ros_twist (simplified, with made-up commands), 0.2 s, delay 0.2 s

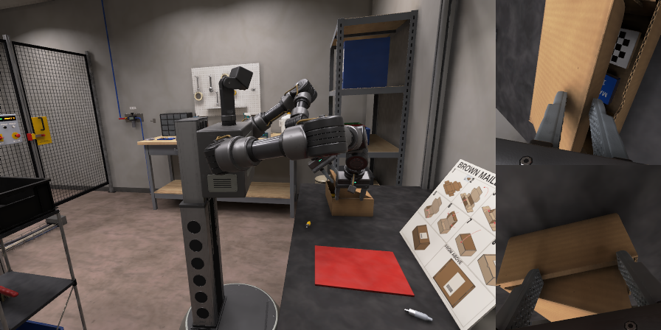R 532 -117 86, 2 48 -88, -100 4 0, 81. L 499 9 126, 60 -3 -80, -80 3 -61, 26. Base. Camera 282 -1149 476, -13 96 -24, 99 13 -5

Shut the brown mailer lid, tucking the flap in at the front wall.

right_twist: {linear: {x: 0.001, y: -0.014, z: 0.009}, angular: {x: 0.00, y: 0.00, z: 0.00}}
right_gripper: {position: 0.077}
left_twist: {linear: {x: -0.045, y: 0.004, z: -0.024}, angular: {x: 0.03, y: 0.62, z: 0.00}}
left_gripper: {position: 0.055}
cmd_vel: {linear: {x: 0.000, y: 0.000}, angular: {z: 0.00}}
